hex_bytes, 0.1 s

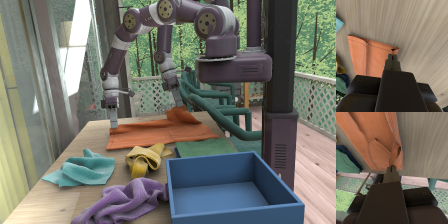R 32 265 1108, 27 92 -27, -4 29 95, 3. L -258 326 1068, 3 96 -26, -13 27 96, 3. Base. Camera 373, -2 26 97, 100 8 0

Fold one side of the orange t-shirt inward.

80079C83283C800874FFF8007DD806832804801F44800800800
